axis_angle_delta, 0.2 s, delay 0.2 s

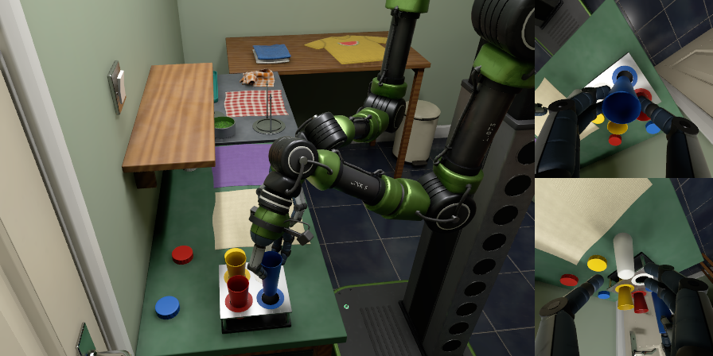R 453 84 124, 26 35 -90, -76 65 2, 56, tips 0 -37 145, 12 36 147, -12 36 146. L 492 269 157, 0 -3 -100, 67 74 -2, 34, tips 0 25 145, 12 -26 147, -12 -26 147. Base. Camera 563 869 800, -9 -81 -58, -99 12 -1

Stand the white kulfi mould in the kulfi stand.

right position: 0.0 0.1 0.0; rotation: -0.99 0.09 0.12 2.4; gripper: 5.6; thumb: 0.0 0.0 0.0; index: 0.0 0.0 0.0; middle: 0.0 0.0 0.0
left position: 0.1 0.1 -0.1; rotation: 0.99 0.05 0.14 1.9; gripper: 1.9; thumb: 0.0 -1.2 -0.4; index: 0.0 1.0 -0.2; middle: 0.0 1.1 -0.3
base: 0.0 0.0 0.0
